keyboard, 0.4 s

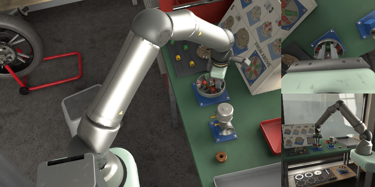R 166 986 808, 0 100 1, -35 1 -94, 16. Base. Camera 1042, -11 78 62, 99 14 0

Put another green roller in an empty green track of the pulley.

> a1 r23 w4
